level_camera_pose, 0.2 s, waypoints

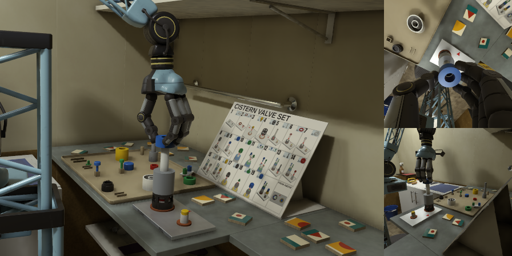R -59 233 1060, 9 99 -6, 88 -11 -46, 45, tips 0 -31 175, 30 24 177, 0 36 179, -30 23 176. Base. Camera 447, 1 19 98, 100 -6 0
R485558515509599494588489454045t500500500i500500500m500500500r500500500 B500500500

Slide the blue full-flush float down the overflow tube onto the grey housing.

R485559515509599494588490454030t500511497i500498500m500483496
